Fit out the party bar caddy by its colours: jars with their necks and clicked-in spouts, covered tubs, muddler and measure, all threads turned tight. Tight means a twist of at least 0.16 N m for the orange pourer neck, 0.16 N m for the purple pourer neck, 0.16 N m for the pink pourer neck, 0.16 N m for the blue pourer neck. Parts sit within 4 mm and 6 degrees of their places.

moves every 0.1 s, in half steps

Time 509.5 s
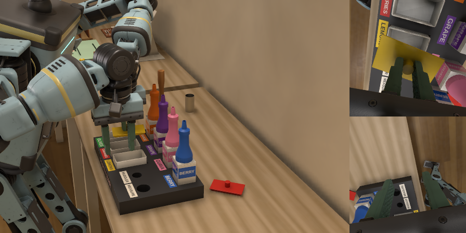C526 R465640491500600500405500468045e400610456 L460673577500600500593500537016e469584646

L502588500500480500500
L502554500500488498500
L500528500
hold
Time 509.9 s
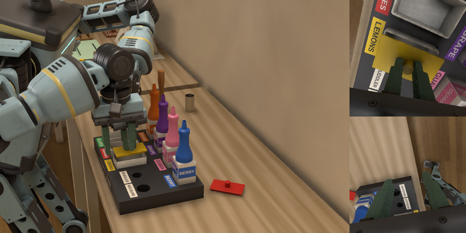C526 R465641491500600500405500468045e400610456 L460687577501600500588500547016e471592642

hold
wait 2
L500500502
L500504502500500502500
L500508504
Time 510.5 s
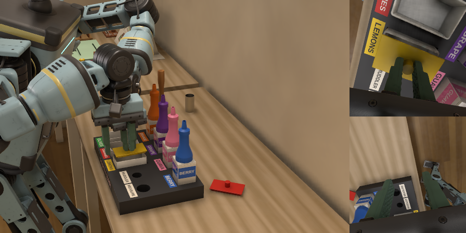C526 R464641491500600500405500468045e400610456 L460687577500600500588500547016e471593642

L500510502500498502500
L498510500
L498510500
L500510500
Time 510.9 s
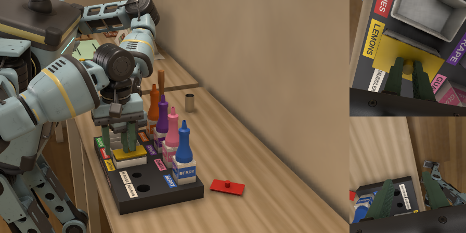C526 R464641491500600500405500468045e400610456 L460690577499600500588501548016e471594642

L500510500
L500508500
L502508500
L502508500
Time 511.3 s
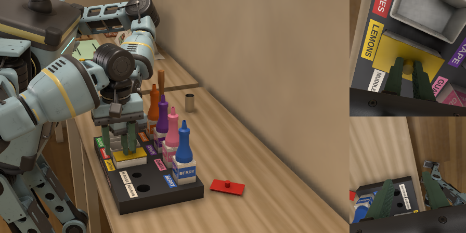C526 R464641491500600500405500468045e400610456 L460691577499600500588501548016e471595642

L500506500
hold
hold
L500502502500500500515
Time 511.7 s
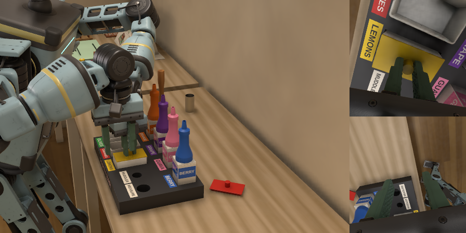C526 R464641491500600500405500468045e400610456 L460692577499600500588501548016e472596642

hold
hold
hold
L500488498
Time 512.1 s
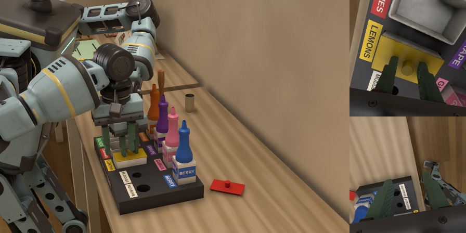C526 R464641491500600500405500468045e400610456 L460692578499600500588501548031e472596642

L500470500e496476504
L500446510e494458516
L501422524
L505410546
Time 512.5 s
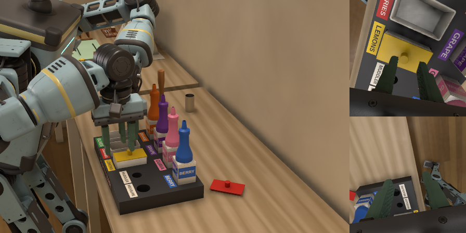C526 R464641491500600500405500468045e400610456 L460681580499600500588501548031e471588646

L508416572
L511428590e491448602
L511438600e483452609
L511444606e477462615
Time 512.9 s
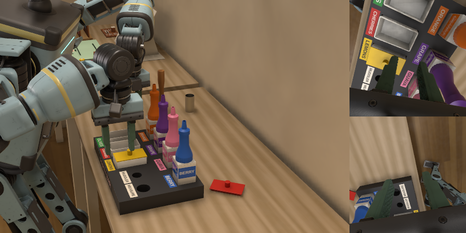C526 R465641491500600501405500468045e400610456 L462665598499600499588501548031e468576668

L511452608e473476619
Re500496498 L511456610e463482619
L511460612e453488621
L511466616502500500500e445498620
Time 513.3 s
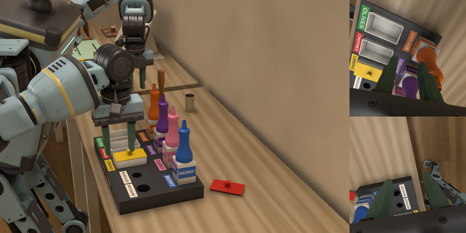C526 R465641491500600501405500468045e400609456 L464654625499600499588501548031e460572694

L511466616
L511472616
L513480620
L513482620e421534596
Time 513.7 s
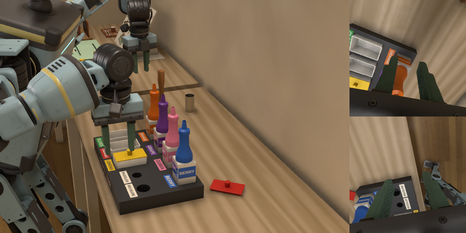C526 R464641491500600501405500468045e400609456 L467648650500600499588501547031e445577720

L511486620e419552592
L511486620e422568580
L513488622e422564566
L513484622
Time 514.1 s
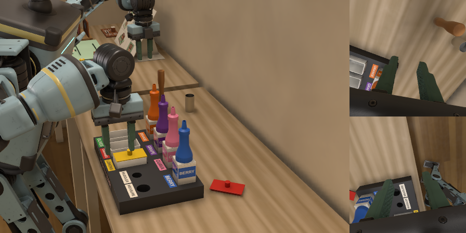C526 R465640491500600501405500468045e400609456 L469644675500600499588500547031e427589737

L513486622
L511488618
L511488614
L511490596
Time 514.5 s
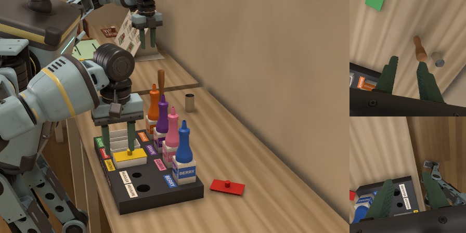C526 R464641491500600500405500468045e400609456 L472641700501600499588500547031e412601745

L508492570
L505496542
L503498518
hold
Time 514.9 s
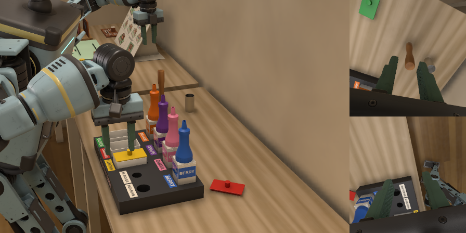C526 R464641491500600500405500468045e400609456 L472641707501600499588500547031e408605746

hold
B500500501
B499497509
B497491524
B496486541
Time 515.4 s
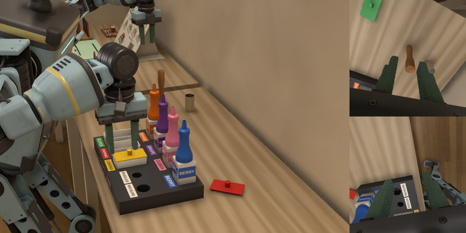C526 R468640493500600500406500465045e404609455 L469641709501600500587500550031e403604746

B495481555
B494478563
B493477566
B493478564
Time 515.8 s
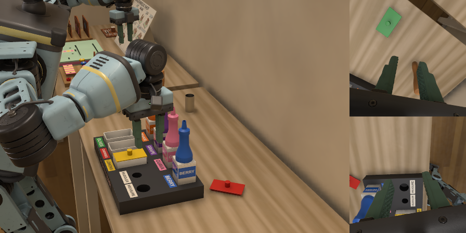C526 R483641501500600500414500449045e428609453 L445641713501600500576500565031e374604738

B494480557
B496484546
B497490530
B499496513
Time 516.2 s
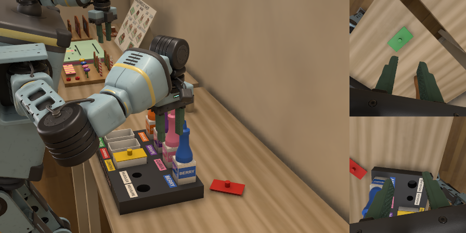C526 R494641508500600501422500438045e446609454 L427640714501600500567499575031e353604729

hold
hold
hold
hold
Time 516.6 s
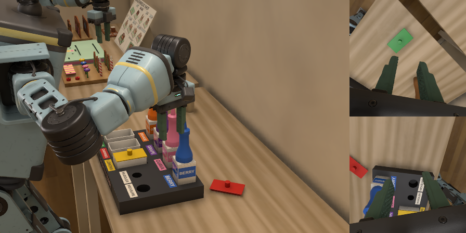C526 R495641510500600500422500437045e447609454 L426641715501600500566500575031e352604729

hold
hold
hold
R508492508
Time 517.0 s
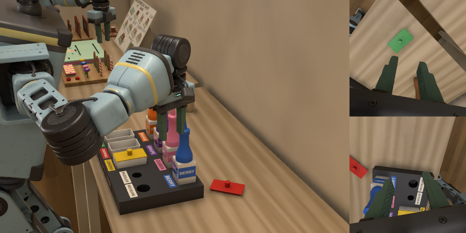C526 R495640509500600500422500437045e447609454 L426641714501600500566500575031e352604729

R519492519500496500495
R539518541500484500500
R558550560500472500500
R566570570500464500500
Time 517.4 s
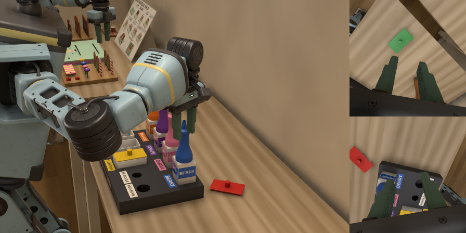C526 R505647520500600500433500426040e456610460 L426641714501600500566500575031e352604729

R568576572500462500500
R568578572500460500500
R568578572500460498500
R570578572500460498500e558524570
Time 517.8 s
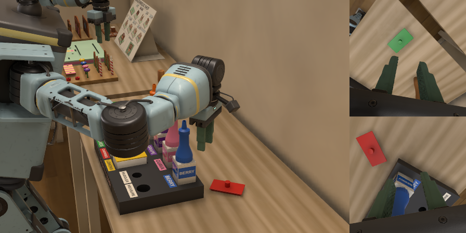C526 R519664535499600500457500410040e470617473 L426641714501600500566500575031e352604729

R570578572500460498500
R568580570500460498500
R562584566500462498500
R552594555500462498500
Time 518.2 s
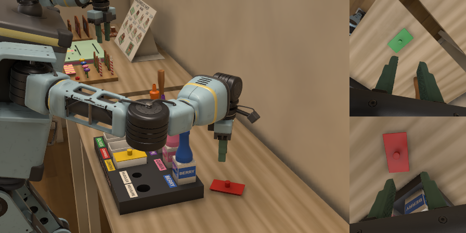C526 R533682550499600500485500401040e481623491 L426641714501600500566500575031e352605729

R539598539500466498500
R523580519502476498500
R508556506502486498500
R500530500
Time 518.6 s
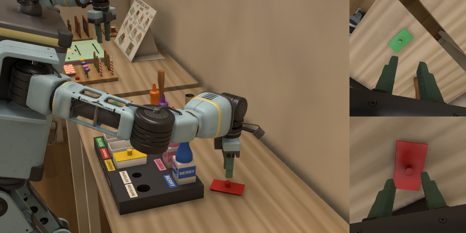C526 R537697554500600500501500400040e483630500 L426641714501600500566500575031e352605729

hold
hold
R502510498
R502524496
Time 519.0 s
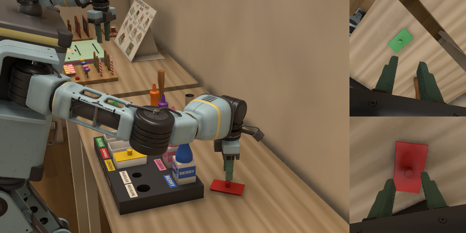C526 R537699554500600500501500400040e483631500 L426641714501600500566500575031e352605729

R502536496
R502540498498500500500
R500536498
R498526500
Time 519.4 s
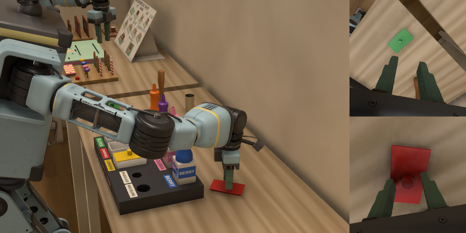C526 R537707553500600499501499400040e483635501 L426641714501600500566500575031e352605729

R500512500
R500504500
hold
R500500500500500500472
hold
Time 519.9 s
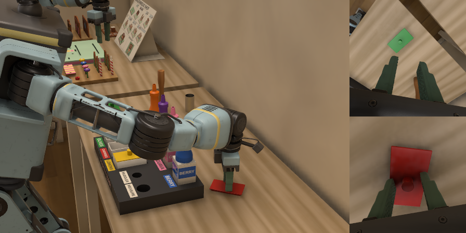C526 R537708553500600499501499400033e483635502 L426641714501600500566500575031e352605729

hold
hold
hold
hold
R500480500500500500495
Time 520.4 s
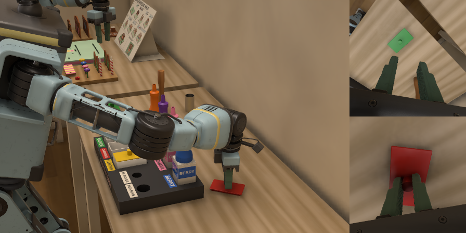C526 R537708553500600499501499400016e483635502 L426641714501600500566500575031e352605729

R500454500
R500418502500498500500
R496392510500494502500
R491380522500490502500
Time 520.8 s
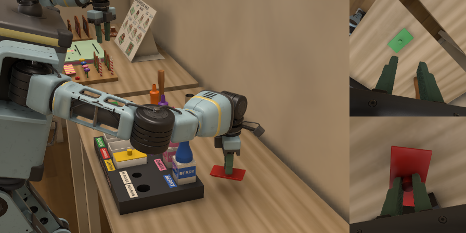C526 R537692554500600500503500400016e484629499 L426641714501600500566500575031e352605729

R485382536500486500500e512446508
R483386548500484500500e513446520
R480388557500486502500
R472394561500486502500
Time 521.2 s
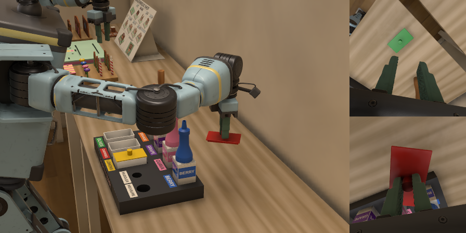C526 R533666564500600500514500401016e486617503 L426640714501600500566500575031e352604729

R462400561500486500500
R448406561500484500500
R430418560500484500500e505446524
R409444553500486500500e500452510
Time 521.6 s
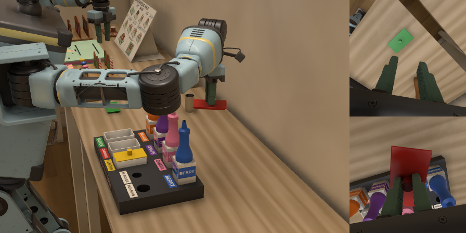C526 R522646577500600500525500403016e488607510 L426641714501600500566500575031e352604729

R391468543500486500500e496458500
R381488537500486502500e496470498
R379498533502486502500e498482504
R377506531502484502500
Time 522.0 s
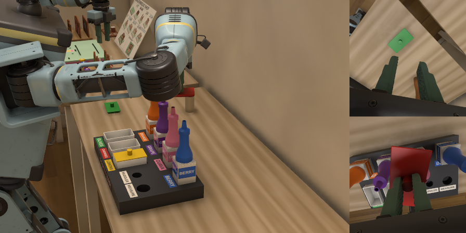C526 R497642586501600500536500407016e488600511 L426641714501600500566500575031e352604729

R379506531500484502500
R381520533500486502500
R383536533500486502500
R393558529500486502500
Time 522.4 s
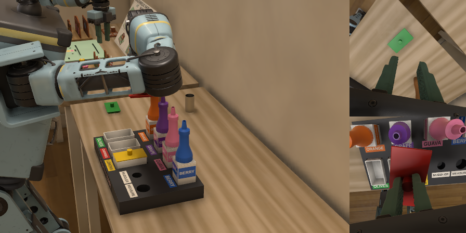C526 R470645592500600500546500411016e489601519 L426641714501600500566500575031e352604729

R409578525500486502500
R436600518502484500500
R462616511502484500500
R482620505500486502500e500566512
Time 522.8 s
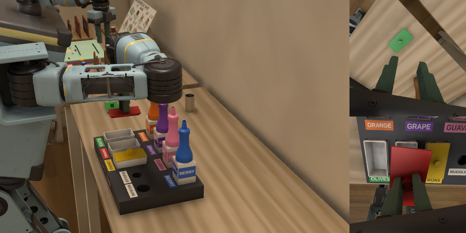C526 R455666596500600500556500417016e490612527 L426641715501600500566500575031e352604729

R496614502500488500500e498560504
R502588502502490500500e496548500
R500558500
R500528500
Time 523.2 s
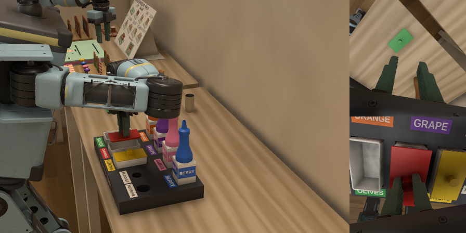C526 R455686597499600500562501421016e490623528 L426641714501600500566500575031e352605729

hold
R500500500
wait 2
R498504498498498500500
R498508498
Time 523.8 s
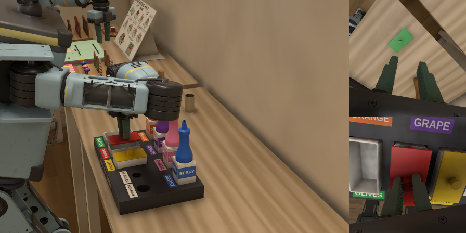C526 R454687596499600500562500422016e489624528 L426641714501600500566500575031e352605729

R498510500
R500510500
R500510500
R500510500
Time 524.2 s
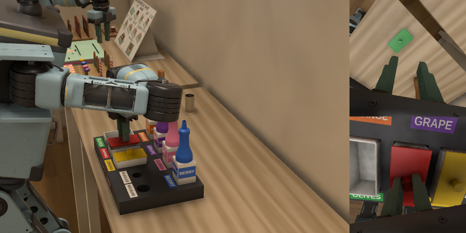C526 R454690596499600500562500422016e489625528 L426641714501600500566500575031e352605729

R500510500
R500510500
R500510498
R500510498
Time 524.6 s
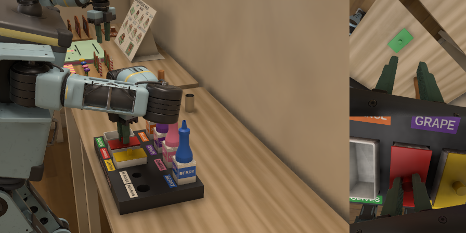C526 R454692596499600500562500422016e489626528 L426641714501600500566500575031e352605729

R500506500
hold
R500500500
hold
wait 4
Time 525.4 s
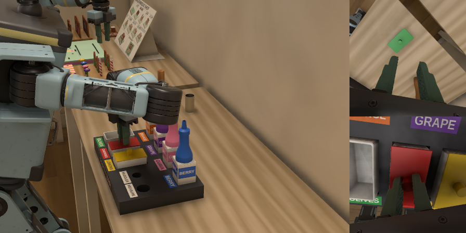C526 R454692596499600500562500422016e489627528 L426641714501600500566500575031e352605729

R500500500500500500515 L510506484500496500509
R500496500 L519518465500490500500
R500480500 L525548455500484500500
R502458498 L527580455500478500500
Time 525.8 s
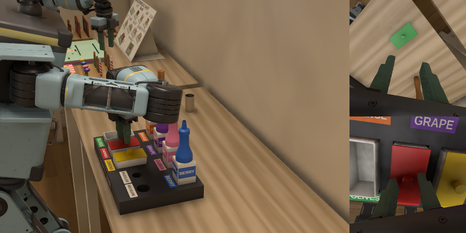C526 R454689596499600500562500422031e489626528 L430648707501600500559500581040e356603729

R506428486 L517606472500474500500
R513408470 L504620490500474500500
R526412443 L498626500500474500500e504518504
R538426419500500500500 L498624502500474500500e514514502
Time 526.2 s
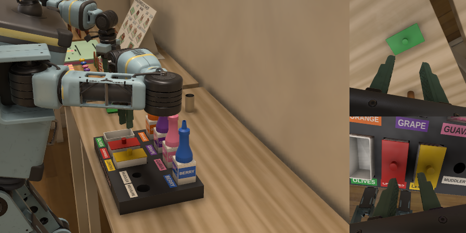C526 R459671587500600500562500422031e490616519 L431674705500600500541500591040e359606730

R543442401 L500618502502474498500e524514501
R547454395 L500612500502476498500
R549462393 L500588500500484500500
R549462395e439480378 L500556500500492500500e516518502
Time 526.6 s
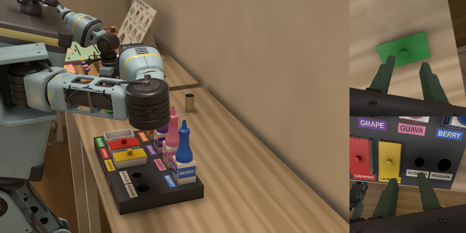C526 R469661564500600501562501422031e482610491 L432696704499600500527500596040e366609730

R547460395e431480388 L500526500
R547460393e423488396
R547462393
R549460395
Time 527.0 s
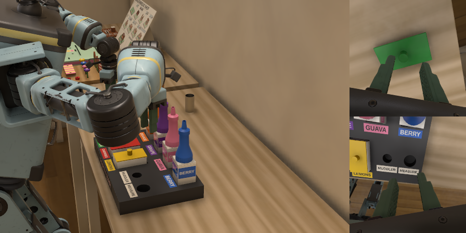C526 R480652541500600501562501422031e466607468 L431697704500600500526500596040e366611730

R549462395
R549460395
R547462397 L500500500
R543464405
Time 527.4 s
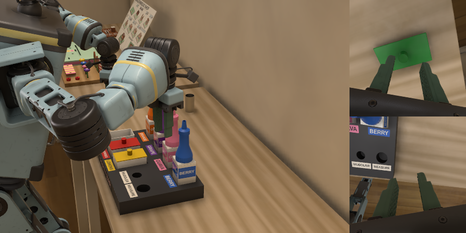C526 R490644518500600501562500422031e451608456 L431698704500600500527500596040e366611730

R534472425
R523482451
R511492478
R504498494
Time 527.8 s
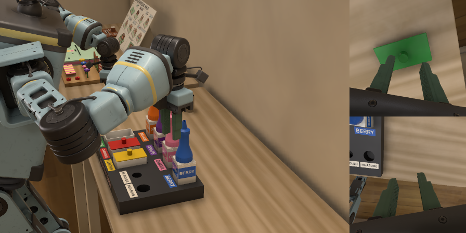C526 R495641509500600500562500422031e446608454 L431698704500600500527500596040e366611730

hold
R500500500500500500500
L500502500
L500510496
L502520492
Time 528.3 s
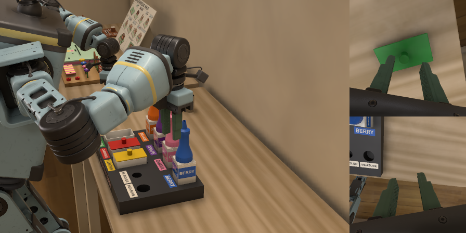C526 R495640509500600500562500422031e446608454 L431698704500600500527500596040e367611730

L502532492e512518500
L500538492e510524500
L500534494e508520500
L502522498
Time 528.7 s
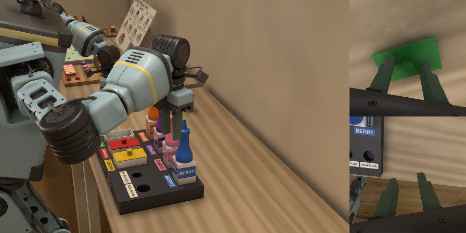C526 R495640509500600500562500422031e446608454 L432706702500600500527500596040e369615730

L500512500
hold
hold
L500500500500500500472
hold
